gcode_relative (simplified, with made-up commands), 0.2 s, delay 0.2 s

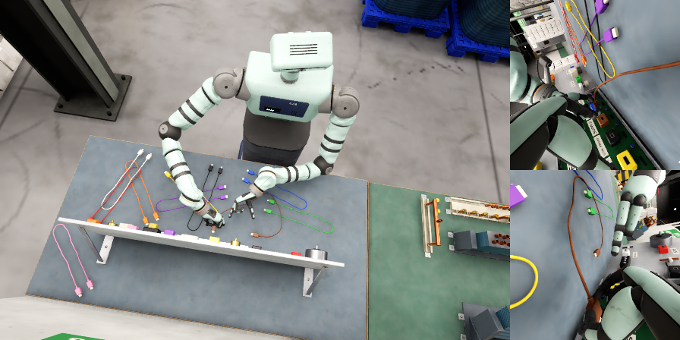R 580 -203 61, 50 -1 -87, 3 100 0, 6, tips 14 26 90, 16 52 92, 5 38 53. L 521 -95 95, 88 10 -47, -11 99 0, 61, tips 13 11 103, 13 -89 104, 5 -37 62. Base. Camera 758 -73 1290, -36 0 -93, -15 99 6

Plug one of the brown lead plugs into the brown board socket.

T1 G91 G1 X7.8 Y0.3 Z-0.4 A-0.2 B0.1 C0.4 S0.0
T1 M100 (thumb) 0.5 0.4 -1.0
T1 M100 (index) 0.7 -0.4 -1.6
T2 G91 G1 X18.1 Y-11.9 Z-8.3 A0.2 B-2.7 C-0.3 S61.0
